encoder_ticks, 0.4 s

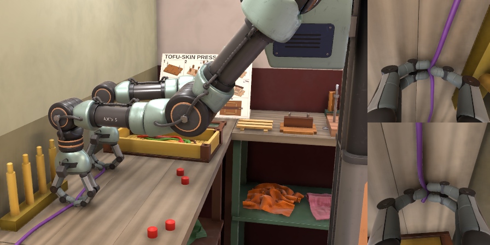R joints 34 -12 52 -10 -81 4, 604 -122 799, 9 1 -100, 99 6 9, 0, tips 0 -12 128, 12 5 131, -12 5 131. L joints 31 -13 56 -10 -89 -170, 566 124 799, -2 0 -100, 100 6 -2, 0, tips 0 12 129, 12 -5 130, -12 -6 130. Torso joints 774. Base. Camera 71 1040 1278, 23 -94 -26, -97 -23 0
2437,1911,2636,1933,1126,2093,0,0,-12,128,12,5,131,-12,5,131,2406,1906,2687,1930,1031,119,0,0,12,129,12,-5,130,-12,-6,130,774,0,0,2048

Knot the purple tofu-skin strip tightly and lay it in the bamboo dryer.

2407,1903,2723,1997,1066,2107,0,0,-4,125,12,-2,127,-12,-1,127,2378,1907,2765,1935,986,206,0,0,4,125,12,1,127,-12,1,127,774,0,0,2048
